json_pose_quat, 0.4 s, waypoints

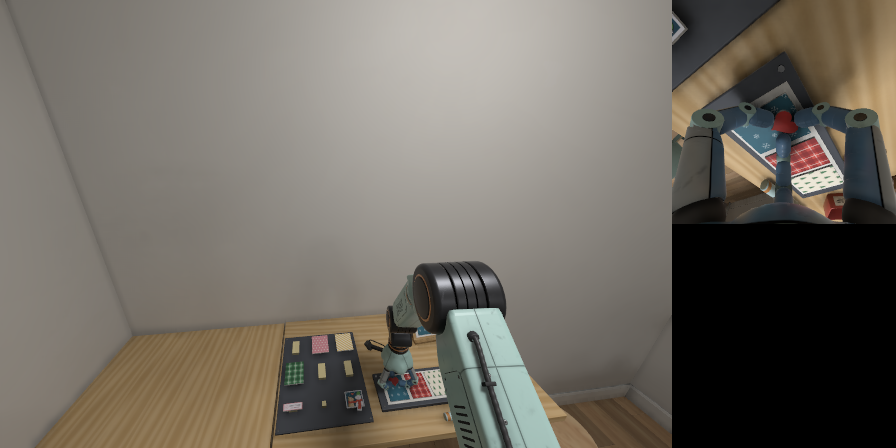R 482 -196 9, 0 -1 -100, 23 -97 1, 26, tips 0 -21 132, 19 10 132, -18 10 132. Base. Camera 58 175 739, 87 -35 -34, -37 -93 0
{"arm": {"position": [0.482, -0.196, 0.009], "rotation": [0.003, 0.993, 0.117, 0.000], "gripper": 0.026, "thumb": [0.000, -0.021, 0.132], "index": [0.019, 0.010, 0.132], "middle": [-0.018, 0.010, 0.132]}, "base": [0.000, 0.000, 0.000]}

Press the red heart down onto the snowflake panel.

{"arm": {"position": [0.482, -0.198, 0.016], "rotation": [0.006, 0.993, 0.117, -0.003], "gripper": 0.028, "thumb": [0.000, -0.023, 0.133], "index": [0.019, 0.011, 0.132], "middle": [-0.019, 0.010, 0.132]}}
